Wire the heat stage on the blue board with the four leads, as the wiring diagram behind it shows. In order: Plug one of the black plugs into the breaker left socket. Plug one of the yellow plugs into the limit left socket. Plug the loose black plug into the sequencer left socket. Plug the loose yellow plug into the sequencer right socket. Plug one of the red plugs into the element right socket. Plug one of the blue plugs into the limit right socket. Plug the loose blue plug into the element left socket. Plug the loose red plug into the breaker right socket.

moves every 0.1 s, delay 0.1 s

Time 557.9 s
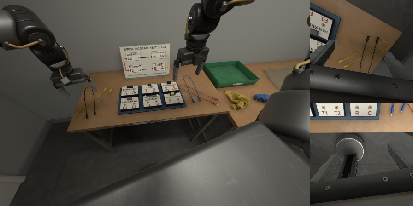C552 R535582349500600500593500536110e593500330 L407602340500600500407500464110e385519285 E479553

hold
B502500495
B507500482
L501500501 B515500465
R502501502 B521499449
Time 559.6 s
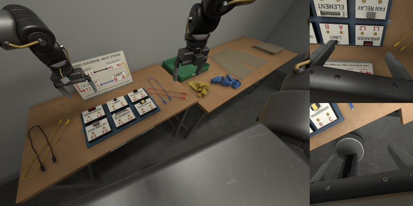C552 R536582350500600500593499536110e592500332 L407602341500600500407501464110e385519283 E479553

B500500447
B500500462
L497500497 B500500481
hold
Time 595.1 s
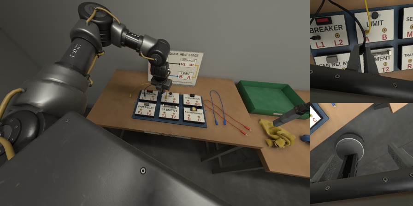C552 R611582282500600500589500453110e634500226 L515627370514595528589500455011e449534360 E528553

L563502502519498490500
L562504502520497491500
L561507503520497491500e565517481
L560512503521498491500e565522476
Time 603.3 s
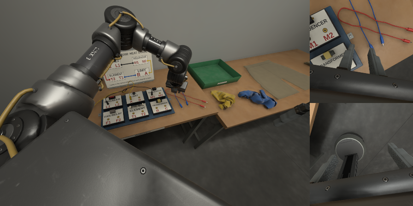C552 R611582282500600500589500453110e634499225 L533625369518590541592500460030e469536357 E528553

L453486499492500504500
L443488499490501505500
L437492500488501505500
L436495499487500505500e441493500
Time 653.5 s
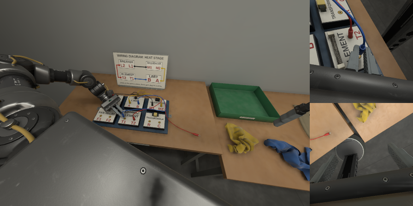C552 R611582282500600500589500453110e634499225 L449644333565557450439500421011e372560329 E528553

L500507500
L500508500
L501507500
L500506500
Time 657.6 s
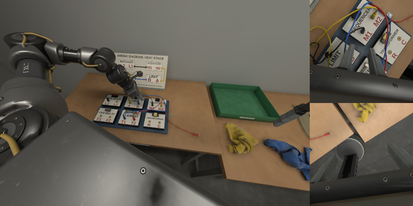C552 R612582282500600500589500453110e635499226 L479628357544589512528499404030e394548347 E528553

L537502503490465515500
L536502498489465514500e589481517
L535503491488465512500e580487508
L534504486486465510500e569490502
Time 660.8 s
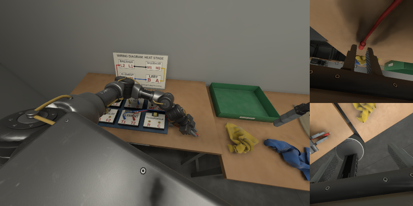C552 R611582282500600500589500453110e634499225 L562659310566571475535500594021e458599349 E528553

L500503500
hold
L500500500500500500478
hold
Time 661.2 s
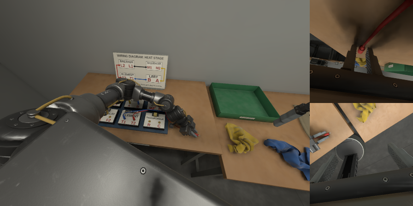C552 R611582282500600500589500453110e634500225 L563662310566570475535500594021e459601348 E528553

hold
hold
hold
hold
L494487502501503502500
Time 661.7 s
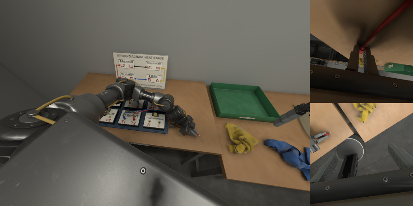C552 R611582282500600500589500453110e634500225 L563662310566571475535500594011e459601348 E528553

L488473506502505504500e499471515
L482458514502508505500e498456521
L478454520503510506500
L473454527504512508500
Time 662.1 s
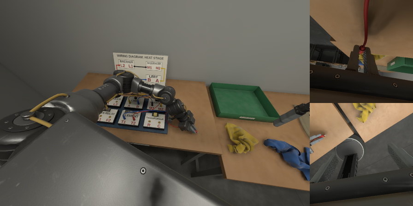C552 R611582282500600500589500453110e634500225 L559653312562573473541500591011e458592353 E528553

L468458531505514509500
L464463535505516510500
L461468538506517510500
L459473541508519510500e489450507
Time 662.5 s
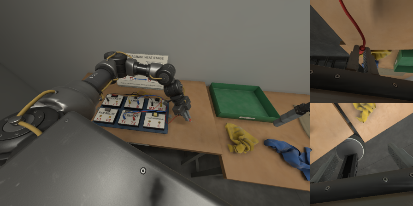C552 R611582282500600500589500453110e634500225 L548637324549581468556500583011e454572360 E528553

L457478543509519510500
L455481544510520510500
L453483544510520510500
L451486543512521509500e491462499
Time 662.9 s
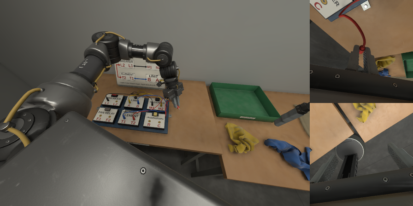C552 R611581282500600500589500453110e634499225 L529626342527591468577499564011e450554362 E528553

L449488543513522508500e490457497
L447491541514522507500e485461496
L445492538515523507500e483463494
L443494533517524506500e476467493
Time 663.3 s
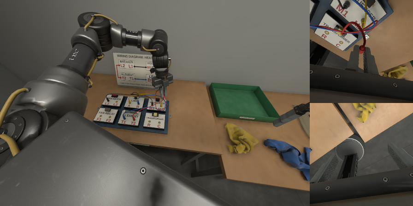C552 R611582282500600500589500453110e634500226 L509623357510597479592499539011e446540361 E528553

L441495530518525505500e468471492
L440497523518526503500e457483492
L438498517518526502500e447491490
L438499509518526500500
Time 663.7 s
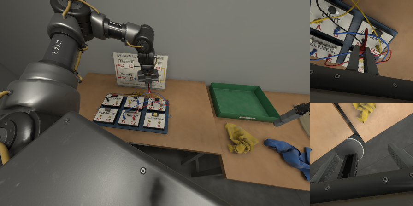C552 R611582282500600500589500453110e634500225 L487621368501600501600499506011e433529358 E528553

L439500503518526498500
L440500497518527497500
L442500493518526495500
L444502490517526494500
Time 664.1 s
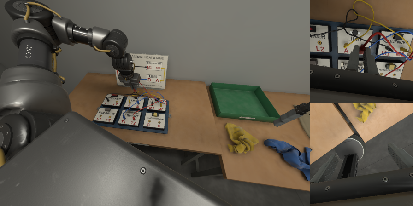C552 R611582282500600500589500453110e634499225 L463621369508597524595499470011e406531351 E528553

L446504489516525492500
L449507491515525491500
L451510493514525490500
L455518496513525489500
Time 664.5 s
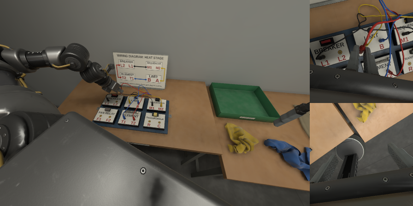C552 R611582282500600500589500453110e634500225 L445622365526590536582499443011e370550325 E528553

L458527500513526487500
L468534505512523487500
L481537509509518490500
L493535510505512494500e501496505
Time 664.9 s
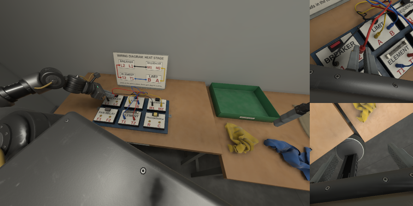C552 R612582282500600500589500453110e635500226 L429633366554575537557499418011e354569293 E528553

L499528509503508496500e503486517
L501518506502504498500e503486516
L500508502e502495508
hold
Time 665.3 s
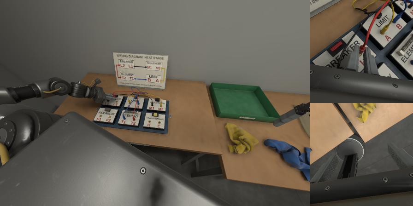C552 R611582282500600500589500453110e634500225 L428644368561571534549500413011e355566296 E528553

hold
hold
hold
L502504500
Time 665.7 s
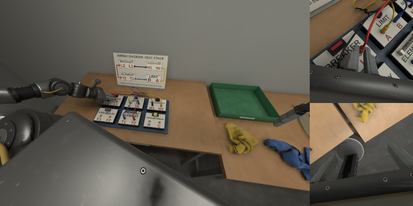C552 R612582282500600500589500453110e635500226 L428644369561571535549500413011e355566297 E528553

L503507500e502495508
L502508500e502492509
L500507500e502493508
L500506500e502494507
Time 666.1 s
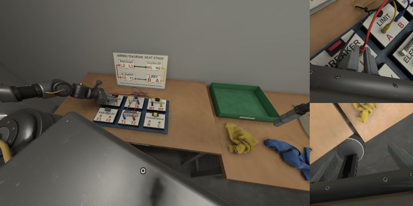C552 R611582282500600500589500453110e634500226 L428646369561571535549500413011e355565299 E528553

L500505500
L500506499
L500505500
L500504499
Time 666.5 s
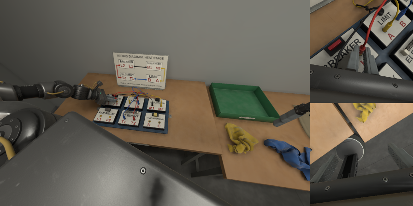C552 R611582282500600500589500453110e634500226 L428648369561571535549500413011e356563301 E528553

hold
hold
hold
L500505500e502495507
L499508500e504494511
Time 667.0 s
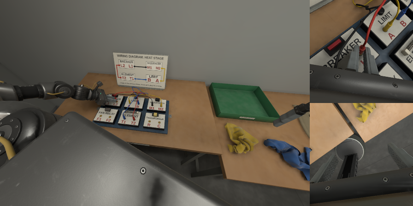C552 R611582282500600500589500453110e634500226 L428648369561571535549501413011e356563301 E528553

L498510500e504494511
L498511499
L497514499
L497516499
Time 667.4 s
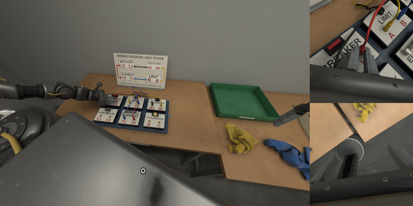C552 R611582282500600500589500453110e634500226 L428649369562570536549501413011e357561304 E528553

hold
hold
hold
hold
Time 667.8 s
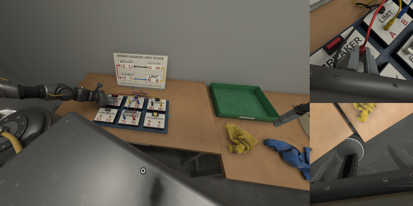C552 R611582282500600500589500453110e634500227 L428650370563569536549501413011e357561305 E528553

hold
L498506499
L499501499497500503519e500496502
L499500499
hold
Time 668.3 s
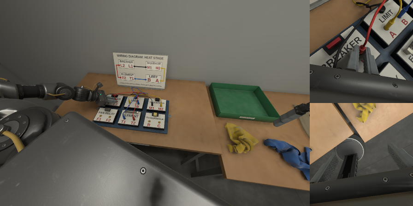C552 R611582282500600500589500453110e634500226 L428650369562570535549500413011e357561304 E528553

hold
L499497498500500500500
L493488495e494496487
L487477493500500501508e490494476
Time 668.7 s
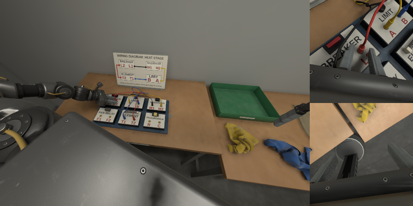C552 R611582282500600500589500453110e634499226 L428649368562571534549500413030e357560304 E528553

L490461492499500502500
L500449494498500504508
L511444496496500507500
L521447497494501510504
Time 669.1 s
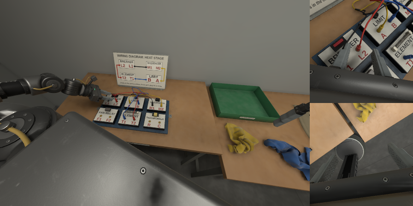C552 R612582282500600500589500453110e635500226 L425634366559574533549500413046e354558295 E528553

L532456496491501515500
L541466495488501520500
L549477494487501524500
L553485494486501526500e570483602
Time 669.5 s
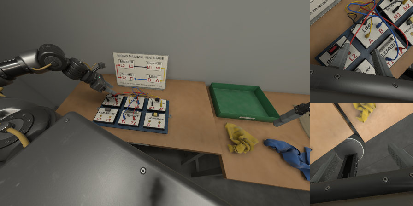C552 R612582282500600500589500453110e635500226 L435619364546586525548499412050e358555307 E528553

L553489493486501526500e585469596
L549486493487501525500e592450578
L539482494490500521500e582443552
L529481495493500517500e567448531
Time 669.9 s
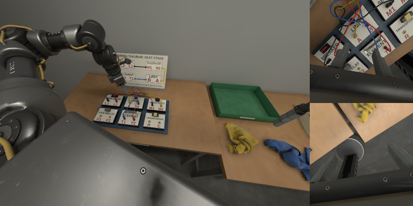C552 R611582282500600500589500453110e634499225 L457613360512599505547499412050e386544341 E528553

L515487496496500510500e539468514
hold
hold
L499501501
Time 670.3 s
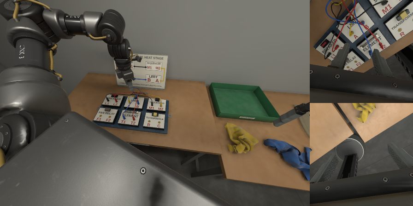C552 R611582282500600500589500453110e634500226 L462608360500600500547500412050e404530350 E528553

hold
hold
hold
hold
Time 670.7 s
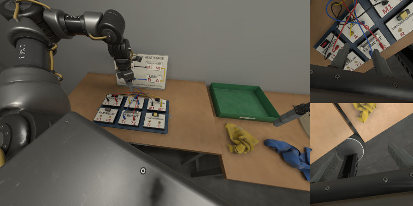C552 R611582282500600500589500453110e634500225 L463609360500600500547500412050e404530350 E528553

hold
hold
hold
hold
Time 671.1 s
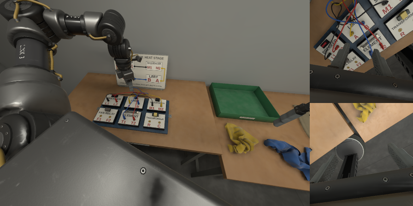C552 R612582282500600500589500453110e635500225 L463609360500600500547500412050e405530350 E528553

hold
hold
hold
hold
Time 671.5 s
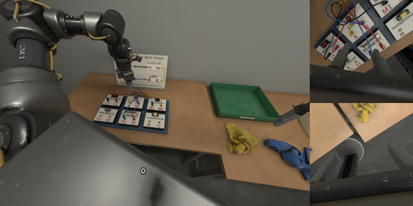C552 R611582282500600500589500453110e634500226 L463609360500600500547500412050e404530350 E528553

hold
hold
hold
hold
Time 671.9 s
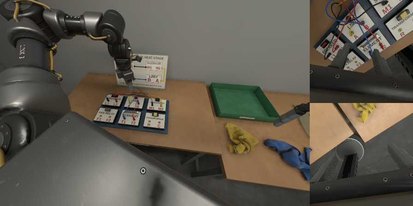C552 R611582282500600500589500453110e634500225 L463609360500600500547500412050e404530350 E528553

done
